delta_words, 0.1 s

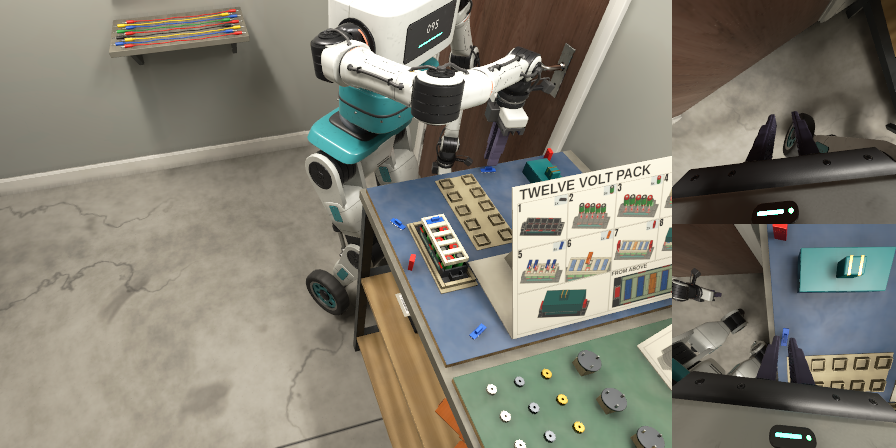R 402 752 909, 0 100 0, 7 0 -100, 17. L 422 1303 1338, 0 100 0, -13 0 -99, 30. Base. Camera 1672, 0 74 67, 100 0 0

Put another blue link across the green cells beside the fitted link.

R right 1 down 14 near 2 tipaway 0 L right 0
